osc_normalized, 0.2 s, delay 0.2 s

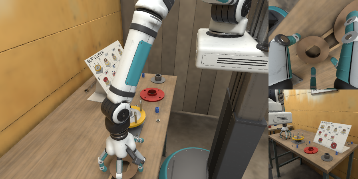R 377 468 35, 0 -1 -100, 100 -4 0, 120, tips 0 -68 147, 113 -37 129, 40 55 146, -40 55 146, -113 -37 129. Base. Camera 191 834 591, 28 -81 -51, -95 -30 -4

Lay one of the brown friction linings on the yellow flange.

[0.001, 0.002, -0.033, 0.000, 0.000, 0.000, -0.52, 0.000, 0.000, 0.000, 0.000, 0.000, 0.000, 0.000, 0.000, 0.000, 0.000, 0.000, 0.000, 0.000, 0.000, 0.000, 0.000, 0.000, 0.000]
